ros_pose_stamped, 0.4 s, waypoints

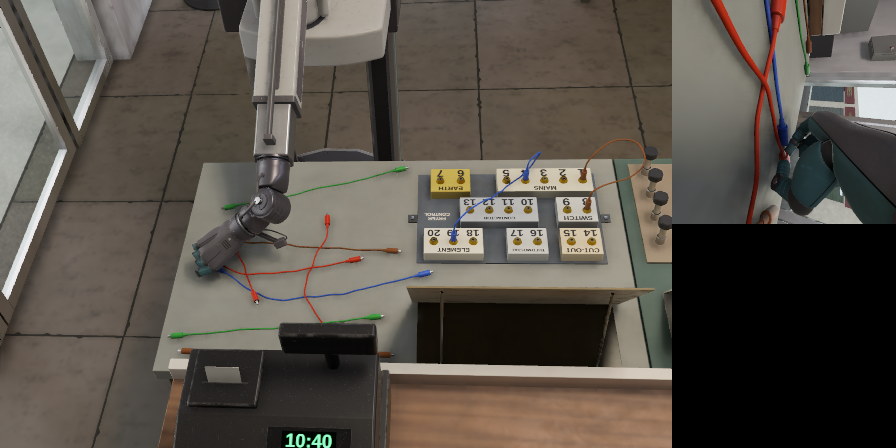R 614 -155 -2, -31 -67 -68, 91 -42 0, 0, tips 18 38 102, 19 59 103, 7 32 71, -8 28 65, -17 31 57. Base. Camera 1724 432 1484, -63 -15 -76, -13 99 -9
pose: {position: {x: 0.6142, y: -0.1547, z: -0.0023}, orientation: {x: 0.772, y: 0.492, z: -0.338, w: 0.216}}
gripper: {position: 0.0000}
thumb: {thumb_x: 0.0176, thumb_y: 0.0377, thumb_z: 0.1023}
index: {index_x: 0.0188, index_y: 0.0593, index_z: 0.1032}
middle: {middle_x: 0.0071, middle_y: 0.0316, middle_z: 0.0709}
ring: {ring_x: -0.0078, ring_y: 0.0283, ring_z: 0.0649}
little: {little_x: -0.0168, little_y: 0.0308, little_z: 0.0565}
base: {forward: 0.0000, left: 0.0000, turn_left: 0.000}

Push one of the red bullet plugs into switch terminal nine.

pose: {position: {x: 0.6174, y: -0.1304, z: 0.0327}, orientation: {x: 0.778, y: 0.506, z: -0.302, w: 0.218}}
thumb: {thumb_x: 0.0186, thumb_y: 0.0431, thumb_z: 0.0997}
index: {index_x: 0.0202, index_y: 0.0521, index_z: 0.0999}
middle: {middle_x: 0.0071, middle_y: 0.0327, middle_z: 0.0692}
ring: {ring_x: -0.0077, ring_y: 0.0292, ring_z: 0.0627}
little: {little_x: -0.0158, little_y: 0.0309, little_z: 0.0575}
base: {forward: 0.0001, left: -0.0002, turn_left: 0.000}
